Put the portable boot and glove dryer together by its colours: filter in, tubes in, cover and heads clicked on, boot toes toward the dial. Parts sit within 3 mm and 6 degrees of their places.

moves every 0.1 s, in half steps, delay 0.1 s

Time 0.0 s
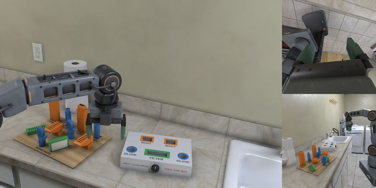C525 R480630442499600500600501504094e409589398

hold
R500494500
R500482500e500482500
R500466500e500464500
R500454500e500456500
R500450500e500458500
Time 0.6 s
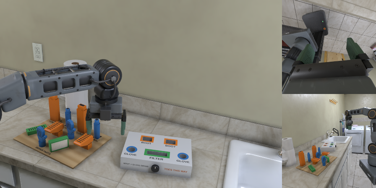C525 R480623442499600500600501504094e409582398

R500452500e502458500
R500458500e500458500
R500458500e500458500
R500464500e500458500
R500476500e498462500
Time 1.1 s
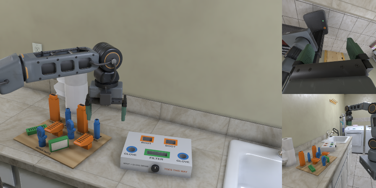C525 R480610442499600500600501504094e409571398

hold
hold
hold
hold
hold
B501500498
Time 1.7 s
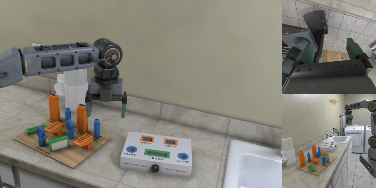C525 R480610442499600501600500504094e408569398

B506500488
B514500472
B522499454
B528498442
R502500500 B531498435
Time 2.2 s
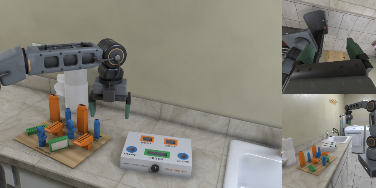C525 R488610441500600501600500492094e411569406

B533498433
B534498433
B532498437
B527499447
B520499459
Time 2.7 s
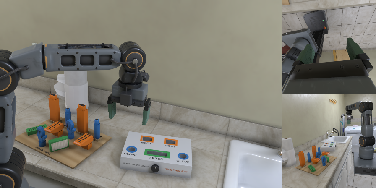C525 R501610436500600501595501470094e419569420

B513499474
B506500489
R498500500
hold
hold
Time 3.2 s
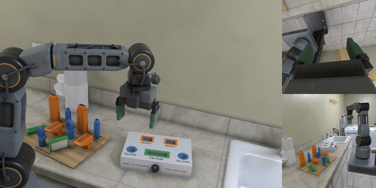C525 R504610434500600501593501464094e420569423

hold
hold
hold
R487506512500502500500
R472514527500506500494
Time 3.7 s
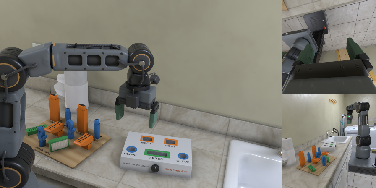C525 R503610435500600501593501463094e419568423

R453524547500510500500
R438534563500512500488
R426542572500514500500
R420544577500516500495
R420544579502518500500
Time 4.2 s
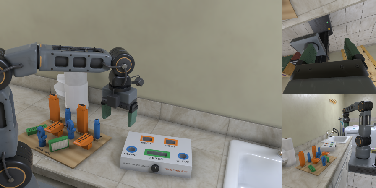C525 R486620452500600500588500452077e407568420

R420546581502518500495
R418546581502518500500
R418546581502518500495
R418546581502516500500
R417546583502516500494
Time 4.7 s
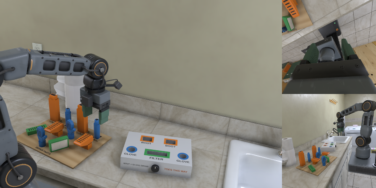C525 R463633474500600500579500438067e404569414

R417548583502518500500
R417548583502518502495
R417546583502516502500
R417546583502516500495
R420548581502518500500
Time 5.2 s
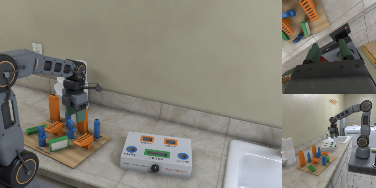C525 R441646496500600500568500427051e412568421

R422552580502516502496
R429560573502514502500
R438570563502512500500
R451578549502510500500
R464584537500508500497
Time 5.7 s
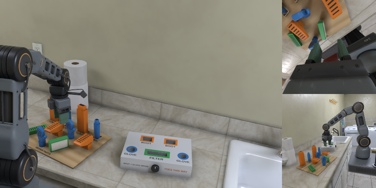C525 R423663513500600500558500418047e414570440

R476588526500506502500
R486584518
R492564509502502500500
R497542504
R500524500
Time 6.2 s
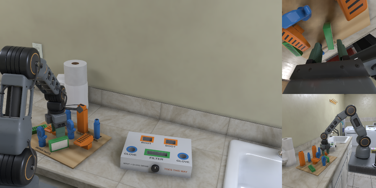C525 R419683517500600500555500416044e414575454

R502512500
R500506500
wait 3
R502500500
hold
hold
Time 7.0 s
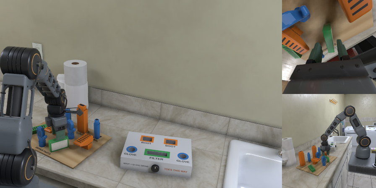C525 R419684517500600500555500416044e414576456

hold
R498512498
R498526498500502502500
R500530498
R500526498
R500514498
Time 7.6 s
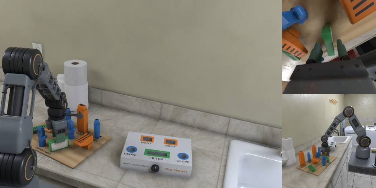C525 R419689517499600500554500416044e415578459

R500504500
hold
R500500500500500500465
hold
hold
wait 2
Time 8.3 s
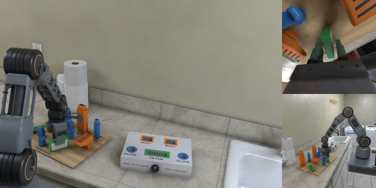C525 R419690517499600500554500416031e415578459

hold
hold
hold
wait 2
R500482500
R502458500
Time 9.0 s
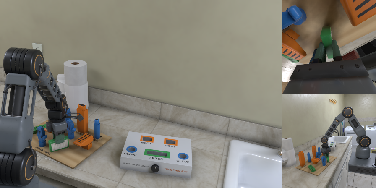C525 R419690517499600500554500416021e415577459

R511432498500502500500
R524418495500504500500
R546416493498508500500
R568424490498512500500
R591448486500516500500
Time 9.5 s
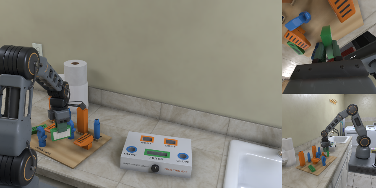C525 R426670516499600500550500414021e416572446

R606470481500520498500
R614488481498522498500
R616500482500522498500
R618506482500522500500
R619506480500522500500
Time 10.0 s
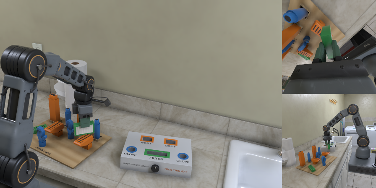C525 R455664511499600500533501406021e424573445

R619506480500522498500
R618506482498522498500
R618506482498522498500
R618506482500522498500
R619506480500522498500
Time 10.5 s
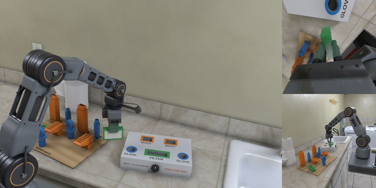C525 R488665505499600500513500401021e439578450

R618506482500522498500
R616508482500522498500
R610510482500520500500
R601516485500518500500
R588522488500516498500
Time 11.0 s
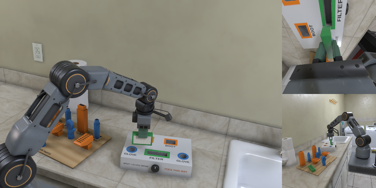C525 R521667500499600501492500400021e456590453

R561524492500512498500
R531522496500506498500
R513518499
R504512501
hold
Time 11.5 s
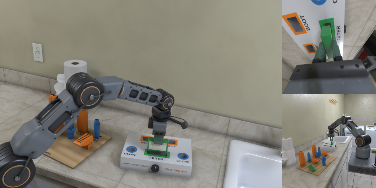C525 R530672498500600501486501401021e462596454

R500502500
R500502500
hold
hold
hold
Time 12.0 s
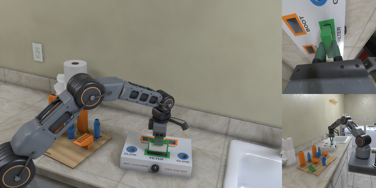C525 R530673498500600501486501401021e462596454

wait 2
R498502500500502500500
R498504500
R498506502
R498506502
R500506500
R500508500
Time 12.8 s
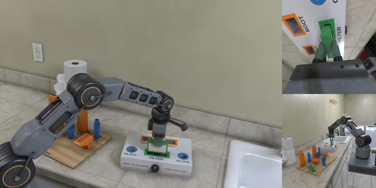C525 R530674499500600501485501401021e463596454

R500508500
R500508500
R500508500
R500508500
R500510500
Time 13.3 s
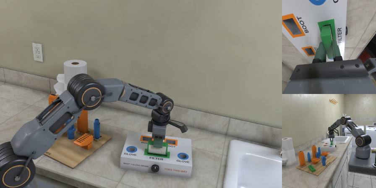C525 R530676498500600501485501401021e463597455

R500512500
R500510500
R500510500
R500510500
R500510500
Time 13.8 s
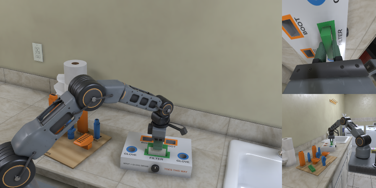C525 R530679498500600501485501401021e464598455

R500510500
R500510500
R500510500
R500512500
R500512500
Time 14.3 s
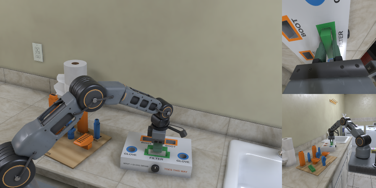C525 R530682498500600501485501401021e464599456

R500510500
R500510500
R500510500
R500510500
R500510500
